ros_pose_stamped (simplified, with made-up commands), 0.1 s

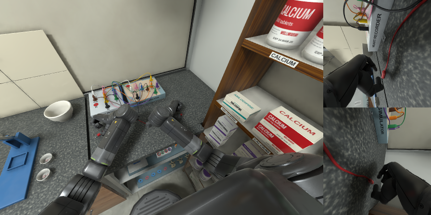R 445 -298 24, -15 -73 -67, 96 -26 7, 9, tips 18 29 107, 17 65 108, 7 43 74, -10 40 66, -22 39 59. L 489 148 26, -22 71 -67, -93 -35 -7, 9, tips 18 -30 106, 18 -64 108, 7 -44 74, -10 -40 66, -21 -39 60. Base. Camera 66 -31 572, 62 -25 -74, -37 -93 0
right_pose: {position: {x: 0.4448, y: -0.2981, z: 0.0242}, orientation: {x: 0.733, y: 0.544, z: -0.303, w: 0.272}}
right_gripper: {position: 0.0095}
right_thumb: {thumb_x: 0.0177, thumb_y: 0.0295, thumb_z: 0.1066}
right_index: {index_x: 0.0175, index_y: 0.0647, index_z: 0.1078}
right_middle: {middle_x: 0.0066, middle_y: 0.0432, middle_z: 0.0744}
right_ring: {ring_x: -0.0098, ring_y: 0.0402, ring_z: 0.0660}
right_little: {little_x: -0.0217, little_y: 0.0387, little_z: 0.0592}
left_pose: {position: {x: 0.4892, y: 0.1478, z: 0.0256}, orientation: {x: -0.759, y: 0.509, z: 0.316, w: 0.256}}
left_gripper: {position: 0.0092}
left_thumb: {thumb_x: 0.0175, thumb_y: -0.0296, thumb_z: 0.1062}
left_index: {index_x: 0.0176, index_y: -0.0638, index_z: 0.1080}
left_middle: {middle_x: 0.0066, middle_y: -0.0438, middle_z: 0.0740}
left_ring: {ring_x: -0.0101, ring_y: -0.0402, ring_z: 0.0658}
left_little: {little_x: -0.0212, little_y: -0.0388, little_z: 0.0598}
base: {forward: 0.0000, left: 0.0000, turn_left: 0.000}

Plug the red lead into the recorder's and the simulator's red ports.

right_pose: {position: {x: 0.4448, y: -0.2980, z: 0.0243}, orientation: {x: 0.734, y: 0.544, z: -0.302, w: 0.272}}
right_gripper: {position: 0.0098}
right_thumb: {thumb_x: 0.0177, thumb_y: 0.0294, thumb_z: 0.1066}
right_index: {index_x: 0.0174, index_y: 0.0645, index_z: 0.1077}
right_middle: {middle_x: 0.0066, middle_y: 0.0432, middle_z: 0.0746}
right_ring: {ring_x: -0.0099, ring_y: 0.0402, ring_z: 0.0656}
right_little: {little_x: -0.0212, little_y: 0.0388, little_z: 0.0590}
left_pose: {position: {x: 0.4879, y: 0.1491, z: 0.0256}, orientation: {x: -0.759, y: 0.509, z: 0.315, w: 0.257}}
left_thumb: {thumb_x: 0.0180, thumb_y: -0.0291, thumb_z: 0.1062}
left_index: {index_x: 0.0175, index_y: -0.0645, index_z: 0.1079}
left_middle: {middle_x: 0.0057, middle_y: -0.0439, middle_z: 0.0737}
left_ring: {ring_x: -0.0101, ring_y: -0.0403, ring_z: 0.0655}
left_little: {little_x: -0.0209, little_y: -0.0387, little_z: 0.0598}
